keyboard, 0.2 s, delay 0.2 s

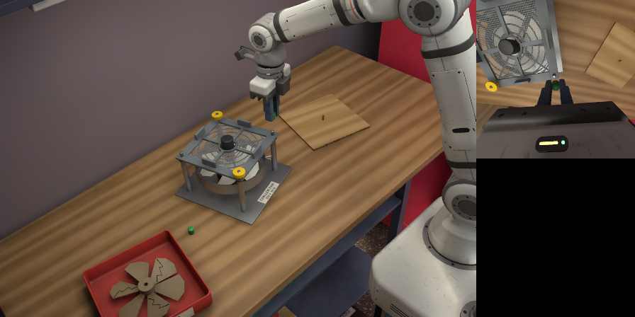R 17 743 992, -1 100 0, 58 0 82, 15. Camera 941, -6 66 74, 100 9 0

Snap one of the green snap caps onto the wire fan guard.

> x7
